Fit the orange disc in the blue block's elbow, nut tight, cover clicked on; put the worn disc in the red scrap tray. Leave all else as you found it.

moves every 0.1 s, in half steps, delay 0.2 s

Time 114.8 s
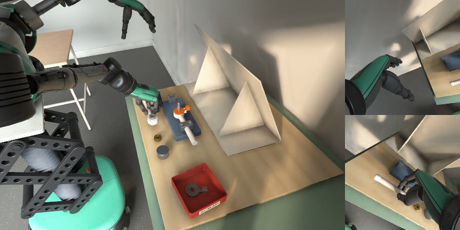C542 R475615390500600500594500534010t515533624i524558625m506559625r490540560l479540554e435533303 L464567442500600500411500454096t515512623i521394624m504394625r487393622l472396602e389540494

R577462523500502500500r500501498l500501498
R577480523500504500500
R558492519
R536496510r500501499l500501499
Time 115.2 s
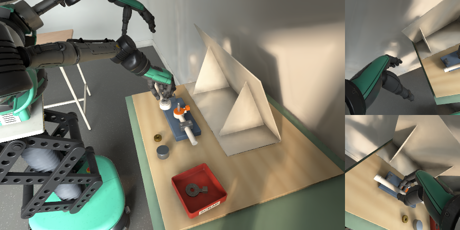C542 R487604393500600500595500532010t515533624i524558625m506559625r490541558l479541552e437527309 L464567442500600500411500454096t515512623i521394624m504394625r487393622l472396602e389540494

R516498503
hold
hold
hold
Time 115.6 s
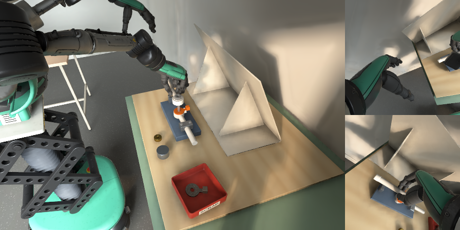C542 R496604396499600500595501531010t515533624i524558625m506559625r490542556l478542551e440526314 L464567442500600500411500454096t515512623i521394624m504394625r487393622l472396602e389540494

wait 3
R501500502
R501500504499500498500
R502502506
R502506506500500500500
